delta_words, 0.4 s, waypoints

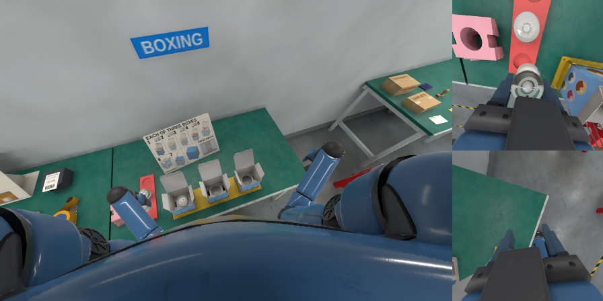R 456 733 346, 15 97 20, 73 3 -69, 60. L -445 845 147, -3 100 -1, 95 3 31, 59. Base. Camera 990, 0 87 50, 100 0 0

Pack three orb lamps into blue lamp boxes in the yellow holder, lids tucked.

R right 0 L right 85 up 118 away 32 tipaway 1 cw 3 tipleft 6 close 6 B500500500
